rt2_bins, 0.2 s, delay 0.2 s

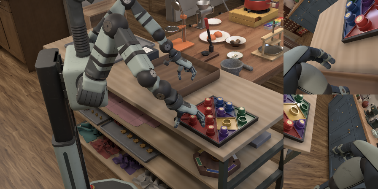R 433 -359 203, 0 0 -100, 100 0 0, 81, tips 13 -10 103, 18 89 104, 3 90 105, -11 90 102. L 537 159 103, -1 -1 -100, -97 23 1, 49, tips 13 -8 105, 20 -70 105, 5 -70 105, -8 -34 55. Base. Camera 200 -1438 1039, 5 85 -53, 99 -11 -9

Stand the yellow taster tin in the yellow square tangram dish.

0 128 128 128 128 128 128 0 128 128 128 128 128 128 128 128 128 128 128 128 122 161 129 127 128 154 99 128 128 128 128 128 128 128 128 128 128 128 128 128 128 128
